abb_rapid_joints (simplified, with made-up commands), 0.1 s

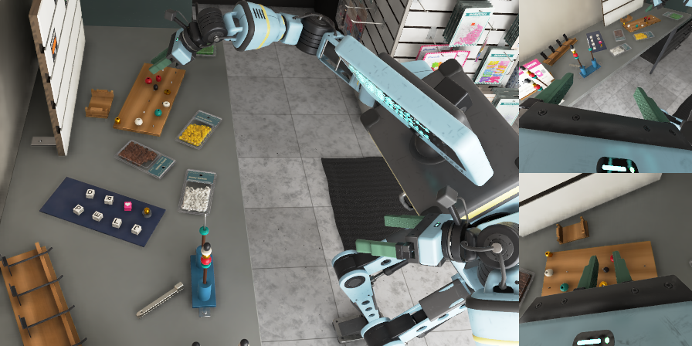R joints 124 77 -76 86 -113 59 31, 645 -600 885, 69 -21 -69, -31 -95 -2, 27. L joints 114 62 -14 142 102 -84 17, 378 191 1072, 60 -62 -50, -79 -53 -30, 110. Torso joints 233. Base. Camera 830 684 1832, -27 -64 -72, -95 28 11
T_ROB_R: MoveAbsJ [124.3,76.9,-76.0,85.5,-112.9,59.3,30.8], v10, fine, tool0;
T_ROB_R: g_MoveTo 27.2;
T_ROB_L: MoveAbsJ [114.0,61.6,-14.5,141.5,102.4,-84.1,16.9], v10, fine, tool0;
T_ROB_L: g_MoveTo 110.0;
Set_torso [232.9];
Set_base [0.0,0.0,0.0];

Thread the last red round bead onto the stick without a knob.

T_ROB_R: MoveAbsJ [122.5,76.2,-76.5,83.2,-114.9,57.6,32.5], v200, fine, tool0;
Set_base [0.2,-0.1,0.0];
